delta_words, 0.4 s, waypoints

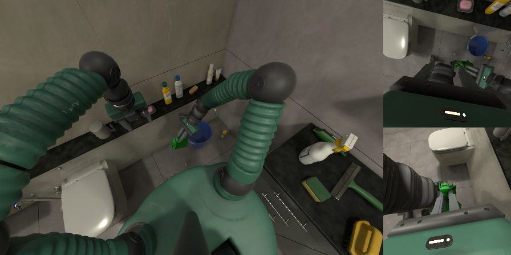R -70 667 296, -49 81 -31, -58 -4 82, 12. L -208 442 263, -4 100 7, 86 0 51, 71. Base. Camera 1429, 0 87 49, 100 0 0

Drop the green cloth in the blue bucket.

R right 42 down 111 away 93 tipaway 19 cw 8 tipright 10 close 6 L right 0 B500500500
